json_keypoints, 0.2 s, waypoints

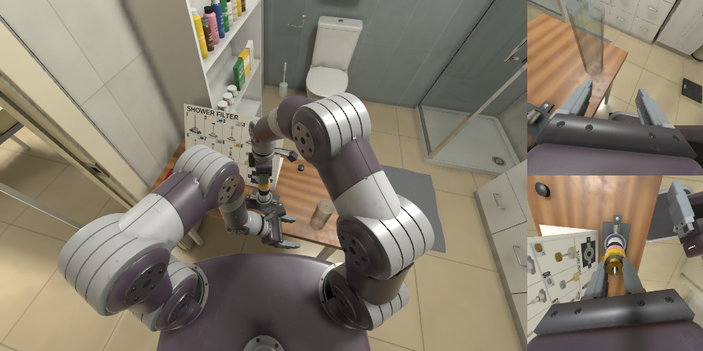R 427 -2 193, 0 -1 -100, -100 -1 0, 28. L 256 -101 109, 5 -79 -62, -100 -6 -1, 78. Base. Head 0 56. Camera 13 0 816, 56 0 -83, 0 -100 0
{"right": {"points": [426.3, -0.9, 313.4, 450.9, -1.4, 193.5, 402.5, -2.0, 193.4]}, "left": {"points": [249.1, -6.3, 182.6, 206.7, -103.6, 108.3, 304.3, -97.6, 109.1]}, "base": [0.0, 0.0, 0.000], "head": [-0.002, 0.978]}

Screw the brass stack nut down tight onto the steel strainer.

{"right": {"points": [426.0, -1.9, 313.8, 435.7, -6.9, 193.8, 417.4, 3.3, 193.7]}, "head": [-0.001, 0.976]}
